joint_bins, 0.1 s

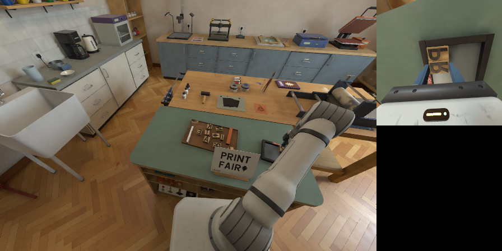R joints 44 58 76 0 46 -113, 528 -455 34, 0 0 -100, -93 36 0, 49. Torso joints 538. Base. Camera 3 155 769, 69 4 -73, 6 -100 0

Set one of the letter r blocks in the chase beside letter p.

128 128 128 128 128 128 149 128 128 128 128
